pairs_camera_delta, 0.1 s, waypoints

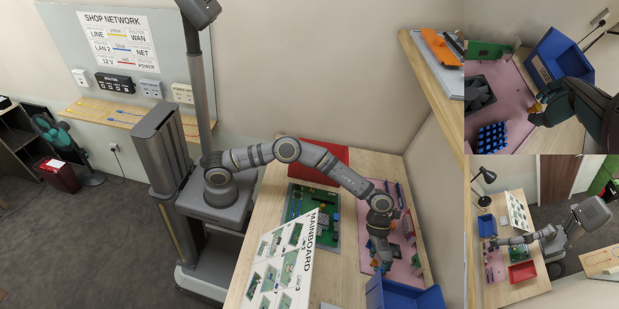R 465 349 771, 3 72 69, 3 69 -72, 30, tips 13 19 105, 20 61 105, 6 61 105. Base. Camera 839, -3 -72 -69

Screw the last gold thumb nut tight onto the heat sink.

position x=+0 y=+0 z=+0 grip=-11 thumb thumb_x=+0 thumb_y=+6 thumb_z=+0 index index_x=+0 index_y=-4 index_z=+0 middle middle_x=+0 middle_y=-6 middle_z=+0
